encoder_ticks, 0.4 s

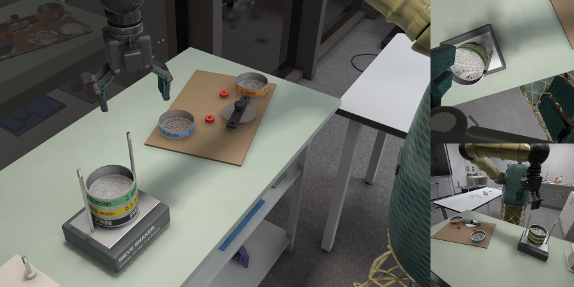R joints 115 17 78 91 114 86 -61, 727 98 304, 0 0 -100, -75 -66 0, 112. Torso joints 602. Base. Camera 274 795 860, 28 -72 -64, -93 -37 1
3358,2245,2932,3084,3342,3022,1356,112,602,0,0,2048

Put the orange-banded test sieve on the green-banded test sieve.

3358,2359,2907,3184,3318,3010,1336,112,602,0,0,2048
